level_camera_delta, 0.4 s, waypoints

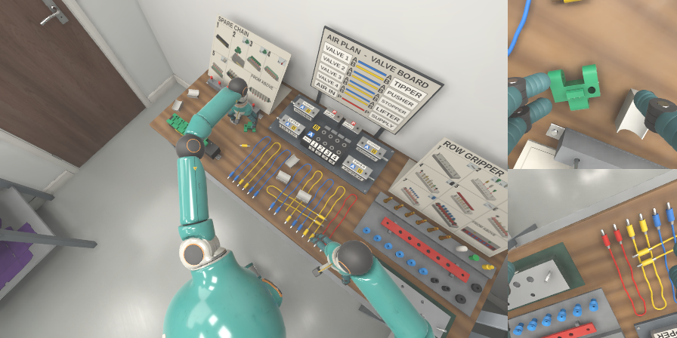R 189 817 13, 0 100 0, -51 0 86, 126, tips 0 -75 146, 12 74 147, -12 74 147. L -101 971 605, 0 100 -2, -96 1 26, 68, tips 0 44 145, 12 -42 147, -12 -42 146. Base. Camera 1905, -5 93 36, 100 6 0

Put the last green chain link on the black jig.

R500500500 L519523509501476500501t500500500i500500500m500500500 B500500500
